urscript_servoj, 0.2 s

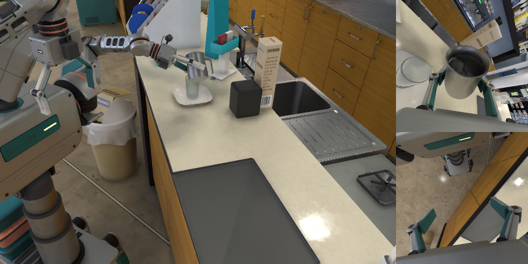R joints 152 2 -97 63 -90 147 -170, 343 7 346, 0 0 -100, 0 100 0, 144. L joints 81 134 -56 138 -121 54 75, 372 640 177, 86 35 -38, 51 -54 66, 79. Torso joints 328. Camera 987 -488 785, -39 71 -59, 87 48 1
servoj([2.6601, 0.0331, -1.6929, 1.0938, -1.5632, 2.5669, -2.9629]) # right
rq_move(0) # right
servoj([1.4155, 2.3369, -0.9797, 2.4060, -2.1044, 0.9478, 1.3113]) # left
rq_move(115) # left
set_torso([0.328])

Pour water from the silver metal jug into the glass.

servoj([2.6600, 0.0347, -1.6920, 1.0960, -1.5628, 2.5659, -2.9610]) # right
servoj([1.4220, 2.3383, -0.9845, 2.4048, -2.0986, 0.9396, 1.3077]) # left
rq_move(131) # left
